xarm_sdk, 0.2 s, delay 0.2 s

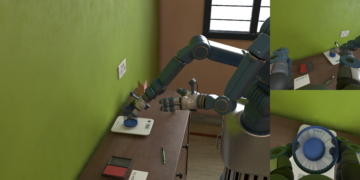R 678 -30 900, 67 15 -72, 22 -98 0, 72, tips 0 -47 116, 15 47 118, -16 47 118. L 395 301 1191, 94 -32 -14, -32 -95 1, 115, tips 0 72 116, 15 -71 117, -15 -71 117. Camera 227 1443 1790, 25 -86 -44, -96 -26 -3
right.set_servo_cartesian([678.1, -30.3, 899.5, -179.8, -43.6, 12.5])
right.set_gripper_position(535)
right.move_thumb(0.0, -47.5, 115.8)
right.move_index(15.1, 47.0, 117.6)
right.move_middle(-15.7, 47.4, 117.7)
left.set_servo_cartesian([394.7, 301.2, 1191.2, 173.8, -82.0, -12.4])
left.set_gripper_position(850)
left.move_thumb(0.0, 72.0, 115.6)
left.move_index(15.2, -70.7, 117.3)
left.move_middle(-15.2, -70.7, 117.3)

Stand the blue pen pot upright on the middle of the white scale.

right.set_servo_cartesian([677.3, -30.1, 893.9, -180.4, -43.4, 13.4])
right.set_gripper_position(426)
right.move_thumb(0.0, -39.8, 115.2)
right.move_index(15.3, 40.8, 117.5)
right.move_middle(-15.4, 39.8, 117.5)
left.set_servo_cartesian([394.3, 301.4, 1191.2, 173.8, -82.0, -12.3])
